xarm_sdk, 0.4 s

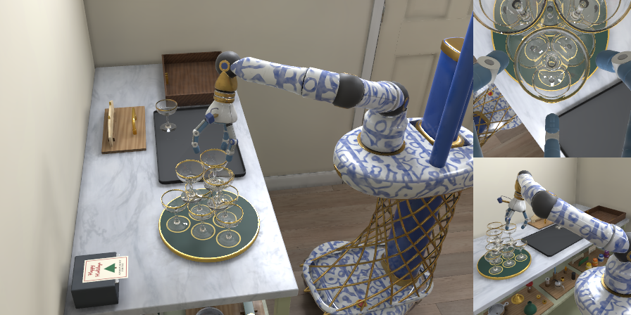R 647 68 236, 21 27 -94, 41 -90 -17, 96, tips 0 -56 147, 49 28 147, -48 28 147. Camera 924 1262 1135, -22 -77 -60, -96 26 1
arm.set_servo_cartesian([647.1, 67.8, 235.7, -170.0, -17.4, 21.4])
arm.set_gripper_position(577)
arm.move_thumb(0.0, -56.4, 146.6)
arm.move_index(49.1, 28.3, 146.6)
arm.move_middle(-48.1, 28.0, 146.5)

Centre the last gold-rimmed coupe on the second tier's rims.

arm.set_servo_cartesian([633.0, 14.2, 301.4, -169.2, -18.0, 17.6])
arm.set_gripper_position(578)
arm.move_index(49.3, 27.9, 146.7)
arm.move_middle(-49.1, 28.7, 146.3)
